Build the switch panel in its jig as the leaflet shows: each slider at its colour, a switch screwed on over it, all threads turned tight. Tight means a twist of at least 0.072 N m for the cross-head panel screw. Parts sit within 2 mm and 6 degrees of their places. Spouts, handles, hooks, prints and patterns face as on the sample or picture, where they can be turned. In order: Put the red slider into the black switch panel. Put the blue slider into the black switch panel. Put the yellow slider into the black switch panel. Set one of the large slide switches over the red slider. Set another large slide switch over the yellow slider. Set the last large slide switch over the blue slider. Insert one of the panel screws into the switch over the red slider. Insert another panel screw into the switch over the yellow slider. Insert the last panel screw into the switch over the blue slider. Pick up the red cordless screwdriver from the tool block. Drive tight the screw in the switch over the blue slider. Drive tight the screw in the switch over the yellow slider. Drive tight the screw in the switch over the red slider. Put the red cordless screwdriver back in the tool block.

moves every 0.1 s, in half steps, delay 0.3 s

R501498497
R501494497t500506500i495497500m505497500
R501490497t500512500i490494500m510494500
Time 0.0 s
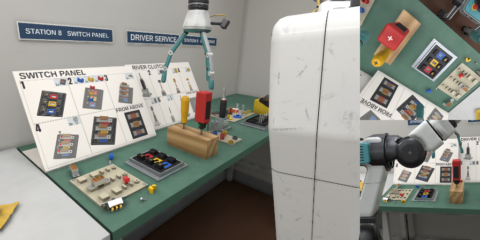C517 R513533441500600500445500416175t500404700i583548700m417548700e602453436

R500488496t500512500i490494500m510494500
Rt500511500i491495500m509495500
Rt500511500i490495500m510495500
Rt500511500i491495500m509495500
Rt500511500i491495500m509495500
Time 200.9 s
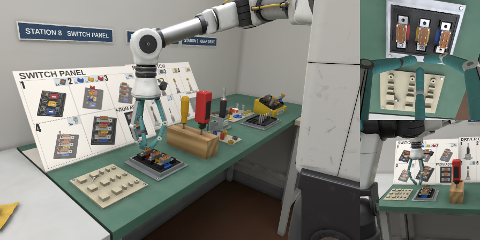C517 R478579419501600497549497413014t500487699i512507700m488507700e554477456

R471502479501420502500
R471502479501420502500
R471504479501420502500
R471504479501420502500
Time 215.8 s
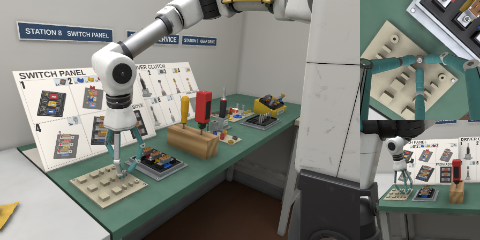C517 R465594405500599514586507449017t500485700i513507700m487507700e523473441

hold
Rt500505500m505498500
Rt500502499i497498498m502499499
hold
hold
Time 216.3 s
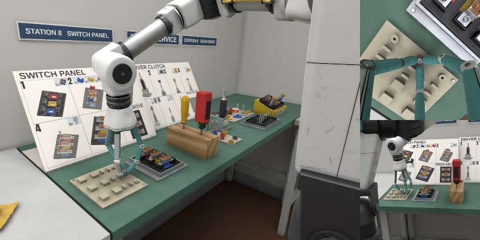C517 R465594405500599514586507449009t500489700i510506700m491505700e523473441

hold
hold
R501492497
R500484496
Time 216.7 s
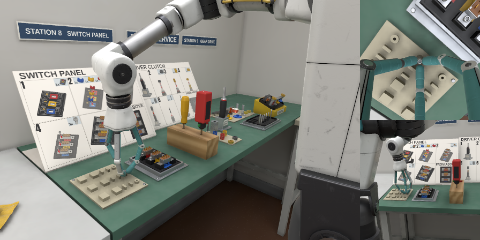C517 R465594405500599514586507449007t500489699i509506699m493504699e523473441

R500470496
R500460496
R506454498500504500500i499497500e511470502
R513454501500510500500e520472508
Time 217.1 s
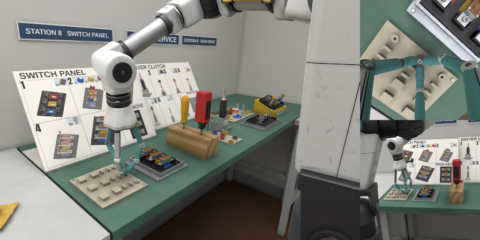C517 R465593405500599514586507449007t500489699i509506699m493504699e523472441

R528462507500526500500e532476516
R545474513498540501500e543484523
R561482520498556501500e560502535
R571484525498564501500e574518543
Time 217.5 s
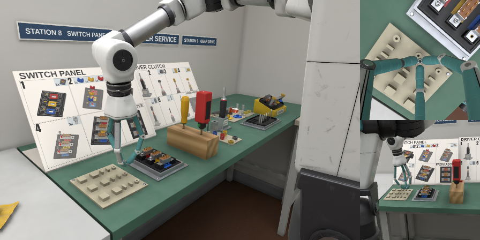C517 R466586405501599514584507446007t500489699i509505700m493504699e525468441

R576486525497568499500e575518540
R573488524499566498500
R561496520499556498500
R545506513502542499500
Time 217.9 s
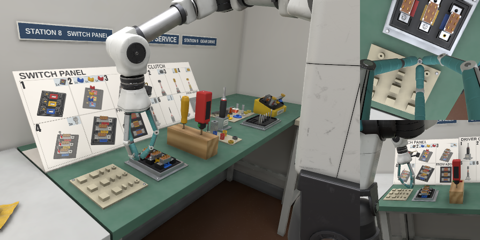C517 R476583408504599512563507422008t500489699i509505700m493504699e533467446

R527516505502524499500
R511522502502512499500
R504516499
hold
